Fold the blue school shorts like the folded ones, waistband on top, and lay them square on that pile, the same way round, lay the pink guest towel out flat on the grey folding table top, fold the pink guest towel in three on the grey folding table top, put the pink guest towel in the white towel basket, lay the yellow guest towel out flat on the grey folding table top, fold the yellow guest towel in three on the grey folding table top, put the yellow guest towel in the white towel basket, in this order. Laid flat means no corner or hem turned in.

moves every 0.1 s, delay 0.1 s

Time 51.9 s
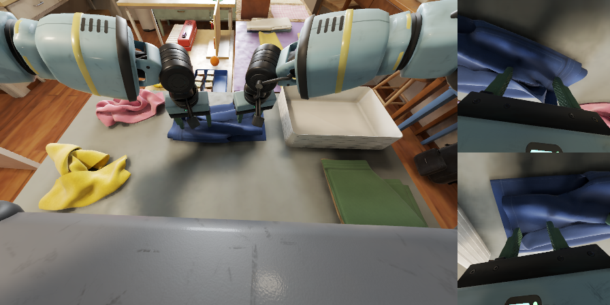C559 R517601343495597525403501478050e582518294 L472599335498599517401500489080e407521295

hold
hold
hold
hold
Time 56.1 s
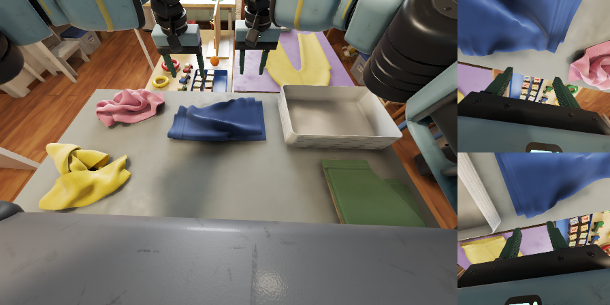C559 R518572368500600509400500503050e557520297 L468572364501600509400501504080e420517299

hold
R499501499501500500500 L500501486503500500470
R499502499 L501502471506500500500
R498502499502501499500 L502502463507500500500
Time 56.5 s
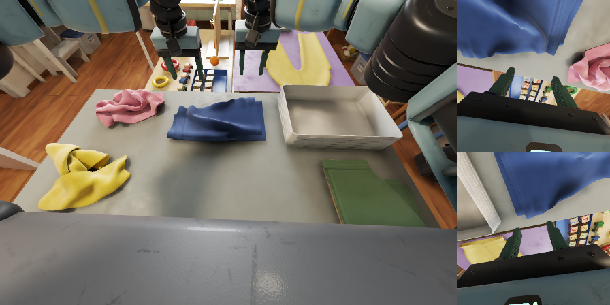C559 R518573367500600509400500503050e558520296 L468573360501599512400500504066e417517298

R496504499502501499500 L504503460508500499500e471488486
R495507499502500500500 L506506461508500499500e477488487
R494509498503500500500 L509508462509500499500
R493510498503500500500 L511510466509500500500
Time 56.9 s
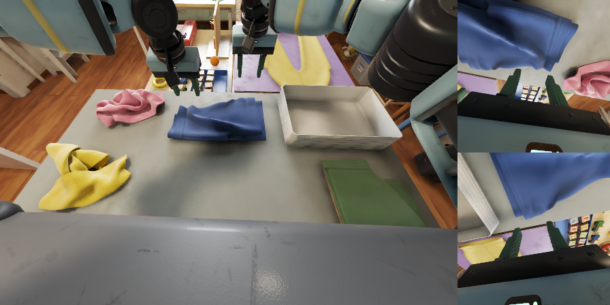C559 R516575367501599512400500504050e559520297 L470575344501597525400500504050e405512292

R491510498502500500500 L513511472509500500500
R489512498502500500500 L515512480507500500500
R487514497e494502500 L519513486505500499500
R484516497501500500500 L523516490503500500500
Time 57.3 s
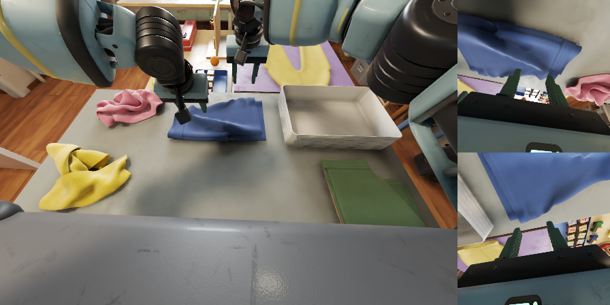C559 R512580366501599516400500504050e559521297 L476580334501593538400500503050e403511291

R481517497 L527518491502500500500e526505512
R480518497501500500500 L530519493502500500500e530504512
R480518497 L531519495
R480518496501500500500 L530517496501501500500
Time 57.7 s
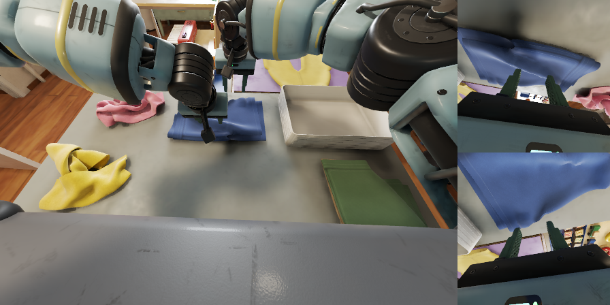C559 R504587365501599517400500504050e554524297 L488588330501591541400500503050e414512296

R482516497 L527515497501501500500
R489509499 L516509499
hold
R500500500
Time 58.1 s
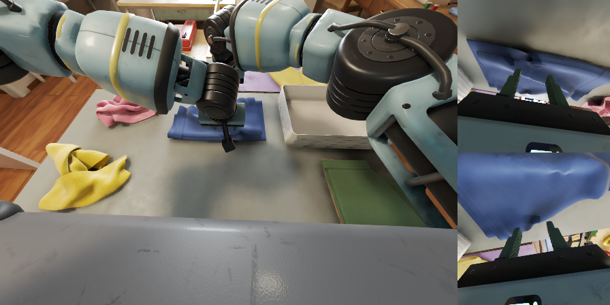C559 R498593364501598517400500504050e548528296 L497593330501591542400499504050e424516299

hold
R500501500 L500500500
R500505500 L500504500
R500510500 L500509501
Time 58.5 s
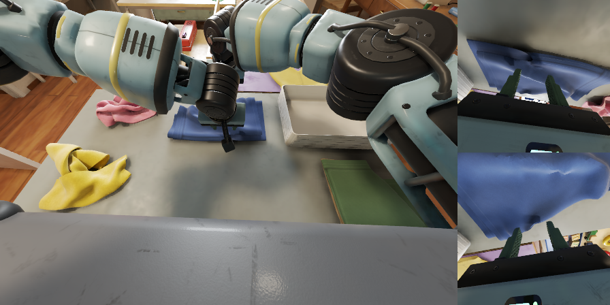C559 R498593364501598517400500504050e548528296 L497593330501591542400500504050e424517299

R500514500 L499512501501500499500
R500515501 L499513501
R499515500 L499512501e502503501
R499513500 L500510502e504502501
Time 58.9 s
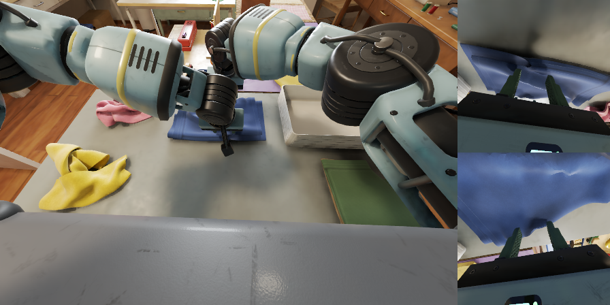C559 R498599364501598517400500504050e547531297 L497598330502590543400500504050e424520300

R500507500 L500505501e502504501
Le499501500
R500500500
hold
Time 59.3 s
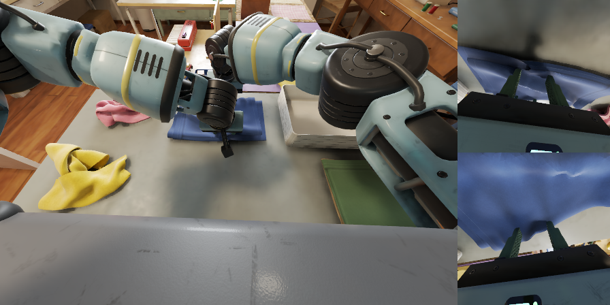C559 R498601364501598517400500504050e547533297 L497600330502590543400500504050e425520300

hold
hold
R500501500 L500501500
R500503501 L500502501
R500504501 L500503502
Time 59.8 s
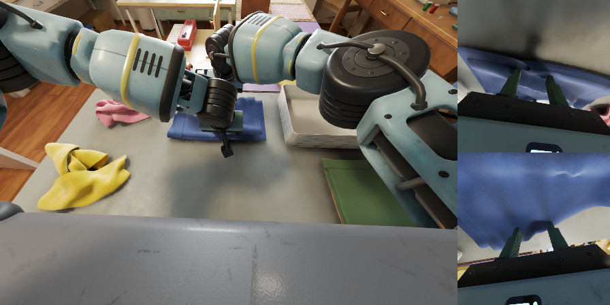C559 R498601364501598517400500504050e547533297 L497600330502590543400500504050e425519300

R500505501 L500504502
R500505500 L500504501
R500504500 L500503501
R500504501 L500503502
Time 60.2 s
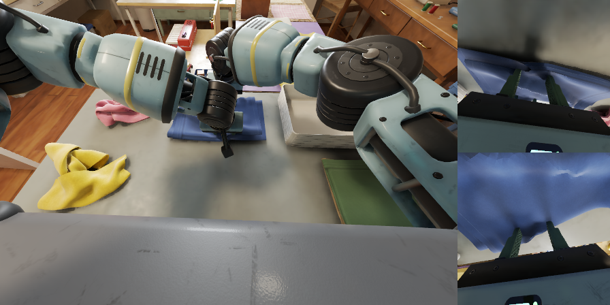C559 R498603364501598517400500504050e546534297 L497601331502590543400500504050e425521300

R500505501 L500504502
hold
L500503502
hold
L500504501
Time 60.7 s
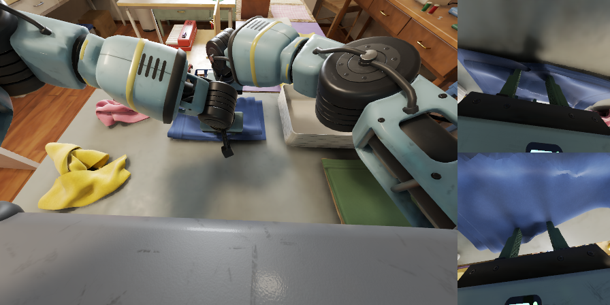C559 R498603364501598518400500504050e546535297 L497601332502590543400500504050e425521301

L500504501
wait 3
R500505501500500500490 L500504502499500499490
R500505501500500500490 L500504502499500499490
R500504501500500500490 L500504501500500499490
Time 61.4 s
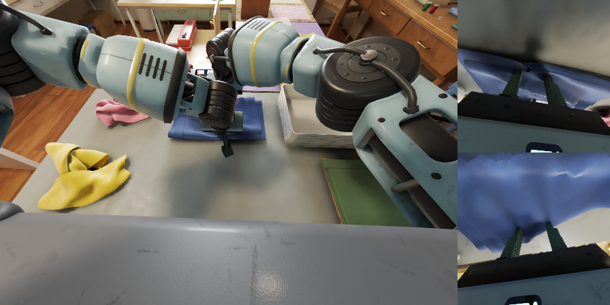C559 R498603364500598518400500504041e546535297 L496601332502590543400500504040e425521301

R501505500500500500490 L501504500500500500490
R501505500500500500490 L501504500500500500490
R501505500499500500490 L501504500499500499490
R500505500499500500490 L501504500499500499490
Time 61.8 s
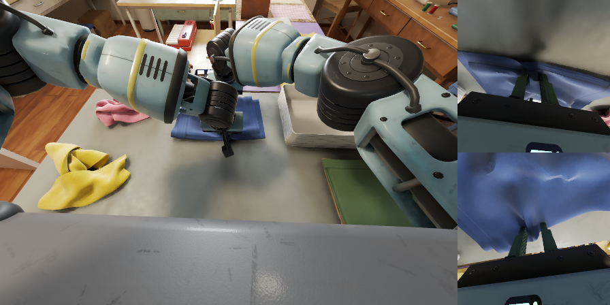C559 R498603364500598518400500504021e547535297 L496601332501590543400500503021e426521301

R500505500500500499490 L500504500499500499490
R500505500500499499491 L501505500499500500492
R500505500500499500494 L500505500499500500494
R500505500499500500495
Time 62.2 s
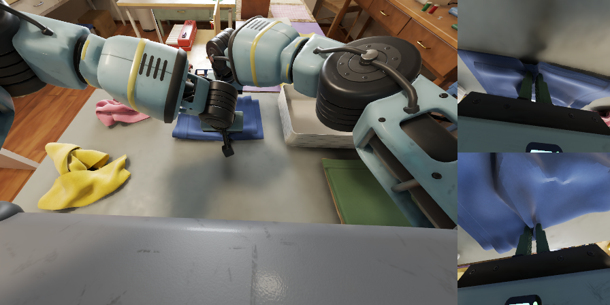C559 R498603365501598518400500504007e546535297 L497601332501590543400500503007e426521301

hold
hold
R500505500500500500500 L499504500500500500500
hold
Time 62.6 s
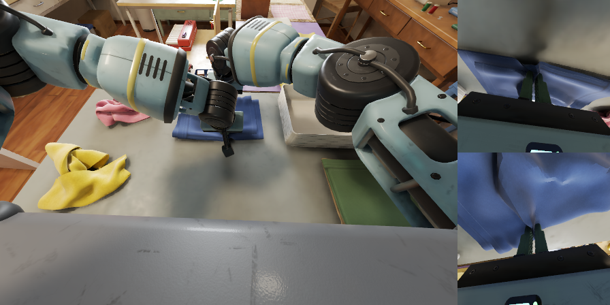C559 R498603365501598517400500504006e546535297 L497601332502590543400500503007e425521301

L499505501
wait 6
R500506500
L499504500
R500505500
L499505501
hold
hold
hold
R500506500
hold
R500505500
hold
hold
hold
R500506500
hold
R500505500
hold
hold
hold
R500506500
hold
R500505500
hold
hold
hold
hold
R500506500
hold
R500505500
hold
hold
hold
hold
hold
R500506500
hold
R500505500
hold
hold
hold
hold
hold
R500499500 L499498500
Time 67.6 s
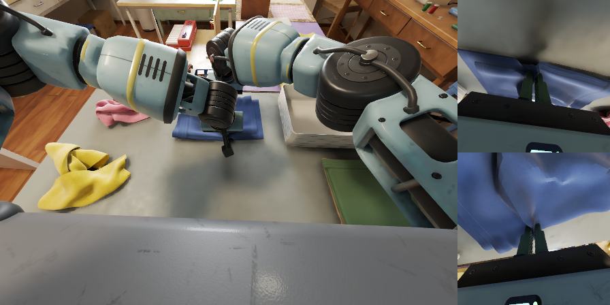C559 R498603365501598518400500504006e546535297 L497601332502590543400500504007e425522301

R500493500 L499492500499500500500
R500486500 L500486501
R500481500 L500481500
R500479500 L500479500e497484496
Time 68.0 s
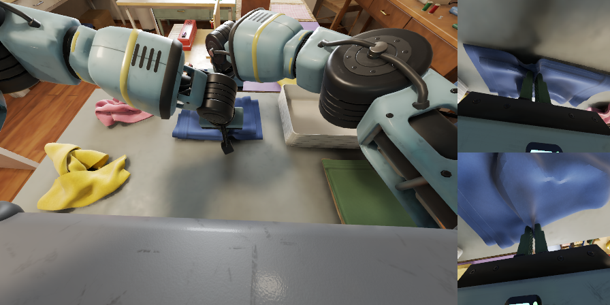C559 R498599364501598517400500504006e547533297 L497597332502591542400500504007e424520300

R500478500 L500478500
R500478500 L501478500
R500478500 L500479499499500501500
R500479500 L500479500
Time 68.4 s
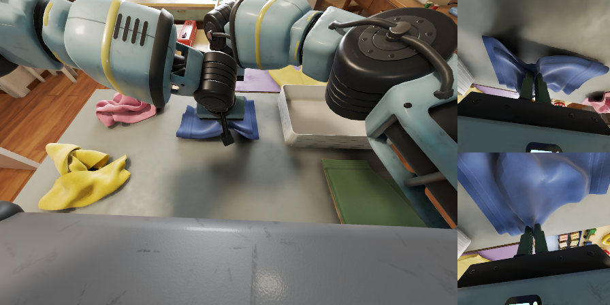C559 R498590364501598517400500504006e547528296 L497588332502591542400500504007e423514299

R500480500 L500480500
R500482500 L500482500
R500486500 L500486500
R500492500 L500492501
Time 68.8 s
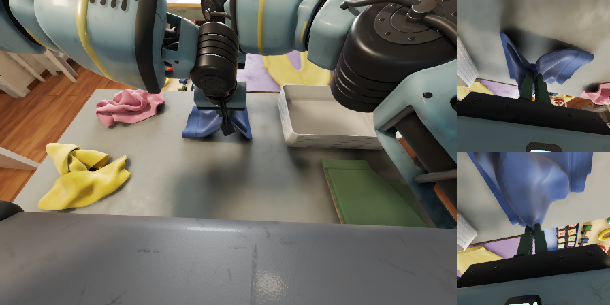C559 R498581364501598517400500504006e547524296 L496580331501591542400500504007e422510297

hold
L500500500
hold
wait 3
Re500506501
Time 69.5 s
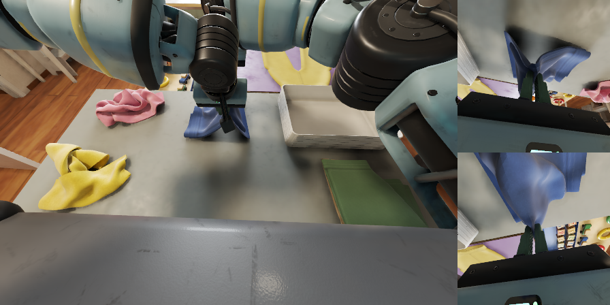C559 R498580364501598517400500504006e547523296 L496578331501591542400500504007e422509297

Re501510502
Re502512502
Re503515503
R500492500 L500493500
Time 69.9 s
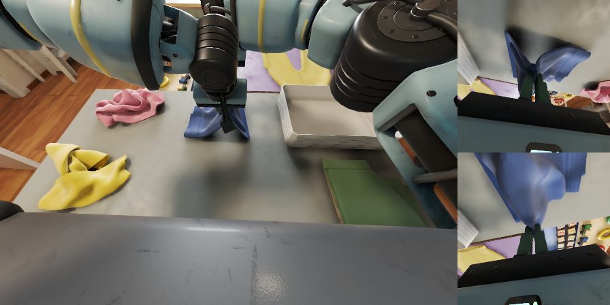C559 R498580364501599517400500504006e547524296 L496579331501591542400500504007e422509297

R501483501 L500483500e499489496
R500474500500500500500 L500475499e498485494
R499473498 L500473498e498486494
R500472499 L500472499e497488494
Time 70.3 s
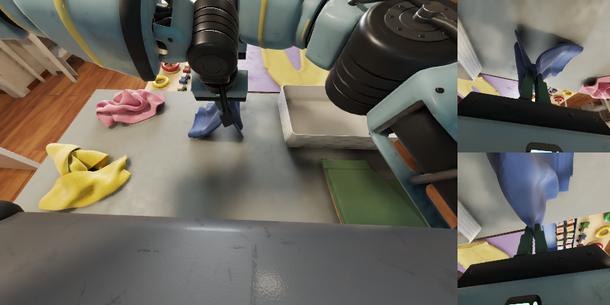C559 R498574364501599517400500504006e547524296 L496573331501591542400500504007e422506295

R500473499 L501472499501500500500e498488494
R501475498500503500500 L500474498501503500500e494488493
R502475497500508500500 L497475498500508500500
R505475496500512500500 L495476497500512499500
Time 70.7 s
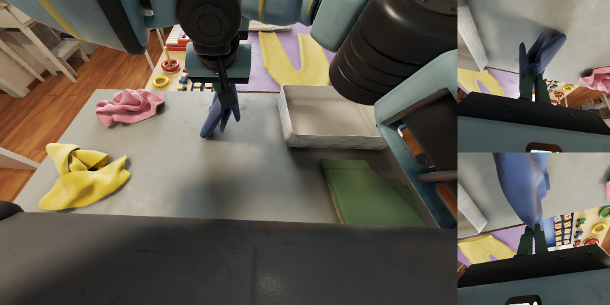C559 R498562364501599517400500505006e545519294 L496561330502591542400500505007e420501293

R509477494500514500500 L492478496500513499500
R512481493500514500500 L492480497501514500500
R513484492500515501500 L494484498501515501500
R512487492501516502500 L496487499501516502500
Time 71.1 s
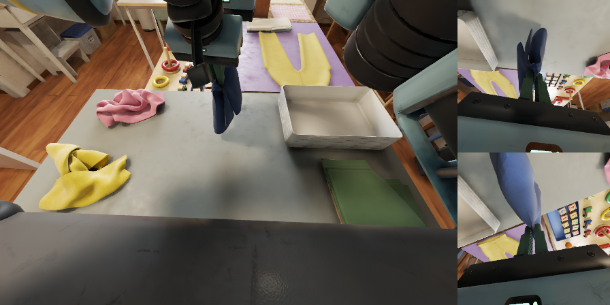C559 R502552361504599517403500524006e547513293 L494551329511591541403500524007e412499290

R512489492501515502500 L497489499501515502500e490498495
R513491491501515502500 L497490500502515503500
R514492490501516503500 L497492500502516503500
R514493490502517503500 L498494500502516503500
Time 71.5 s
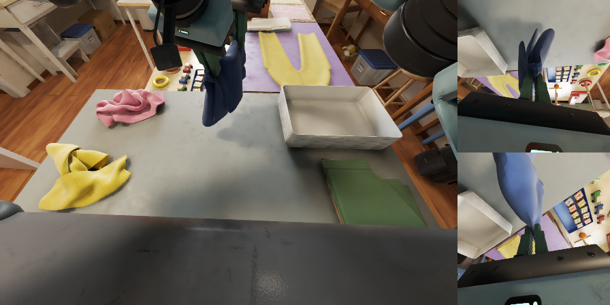C559 R507547358505598517411497546006e556509293 L492546329517590539411497546006e408499288

R514494491502516503500 L498494500502516502500
R514495490502516503500 L499494500502516502500
R515495489502516503500 L500495500503516503500
R515496489502516502500 L502496501504516503500
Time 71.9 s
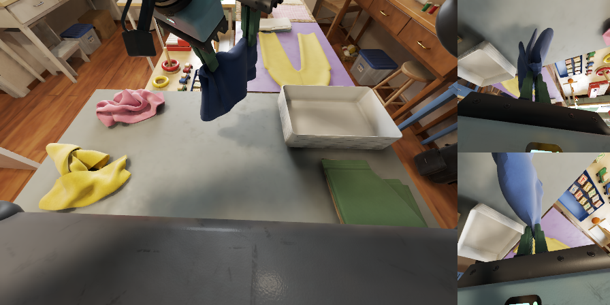C559 R513545353505598519425491566006e567506292 L491544328523590537425492566006e405501287

R515496489503516502500e520491494 L503496503504516502500
R514497490503516502500 L504496504504515502500e499501500
R515496490504516503500 L505497504504515503500
R514497489503515503500 L506497505504515503500
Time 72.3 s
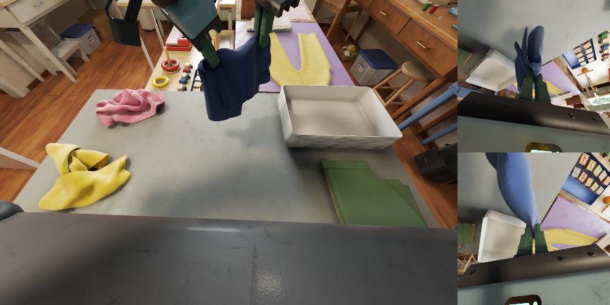C559 R519543349506597522443485581006e576503290 L492542330528589536443485581006e404503288

R513498490503515502500e517501496 L505498505504515502500
R512498490503514501500e515500496 L505498505504514501500
R511498490504514501500 L505498505504514501500
R510497491504514501500 L506497504504513501500
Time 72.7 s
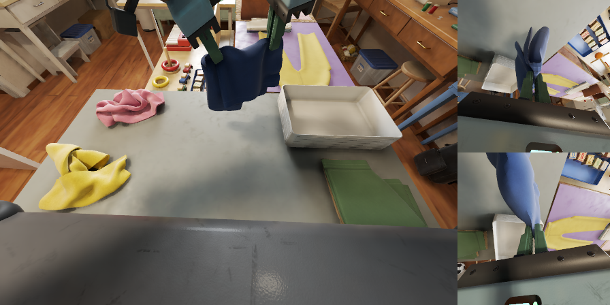C559 R525542344508596526463479591006e584502288 L494541332532588534463479591006e404505289

R510499491504513501500 L506498504505513501500
R509499491504512501500 L505499506505512501500
R508499492503512501500 L505499506504512500500
R508498493503512500500 L506499505504511500500
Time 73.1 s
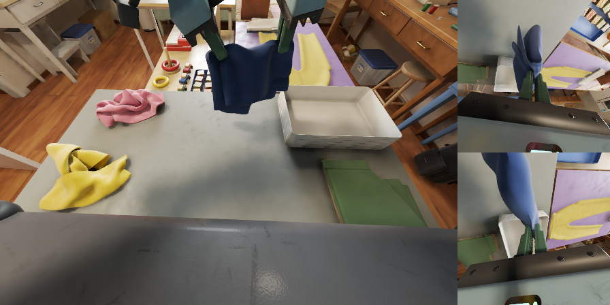C559 R530542340512595530482472594006e589500285 L497540334537587533482472594006e405507290

R507499493503511500500 L506499505504511500500
R506499493503510500500 L506498505503510501500
R506499494503509501500 L505499505503509501500e504501502
R504499495502507501500 L504500503502506500500e502501501
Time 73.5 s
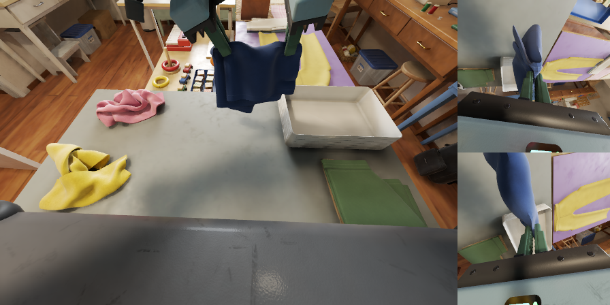C559 R533541337517593532498468595006e591499284 L500540336542586530498468595006e406509292

R501500498501503500500 L502500501501503500500
hold
hold
hold
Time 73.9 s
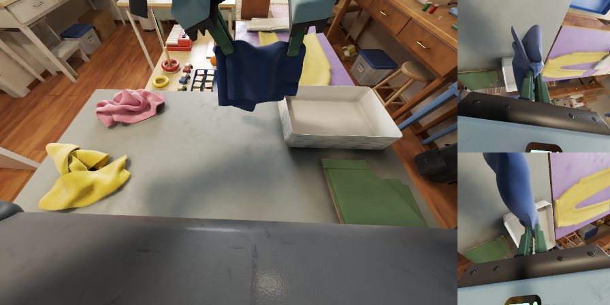C559 R534541336518593533503466594006e592498283 L501540337544585529504466594006e407509292

hold
hold
hold
hold
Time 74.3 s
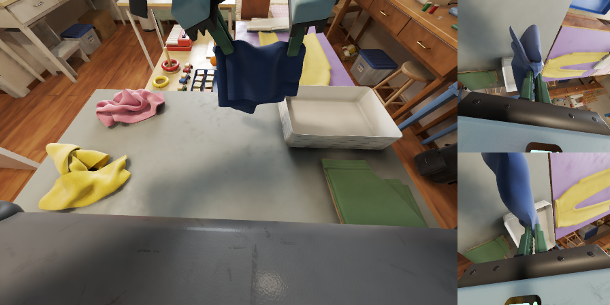C559 R534541336518593533503466594006e592498283 L501540337544585529504466594006e407509292

hold
hold
hold
hold
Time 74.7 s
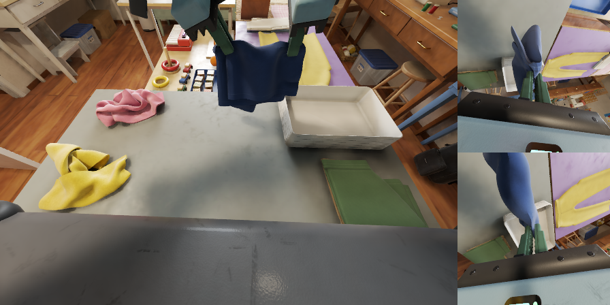C559 R534541336518593533503466594006e592498283 L501540337544585529504466594006e407509292

hold
hold
hold
hold
